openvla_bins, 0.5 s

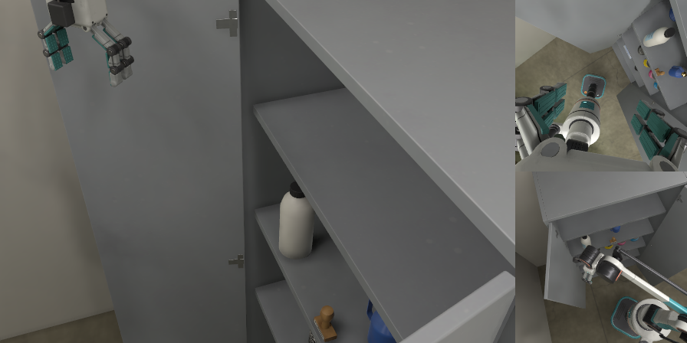R -294 -175 960, 0 78 63, 90 27 -34, 120. Camera 1050, 0 -78 -63

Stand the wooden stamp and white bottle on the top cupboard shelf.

146 146 151 143 144 130 255
